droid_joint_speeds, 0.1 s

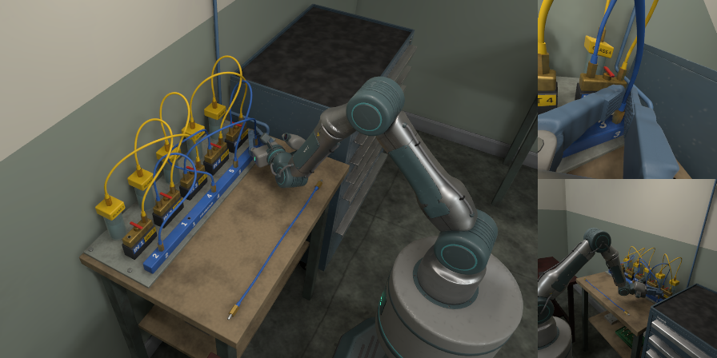R joints 6 41 114 -144 63 -19, 717 -205 86, 79 -61 -10, -60 -79 8, 6. Torso joints 27. Base. Camera 175 866 1051, 30 -65 -70, -90 -44 3

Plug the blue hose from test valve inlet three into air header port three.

[0.00, 0.00, 0.00, 0.00, 0.00, 0.00, 0.67, 0.000, 0.000, 0.000, 0.00]
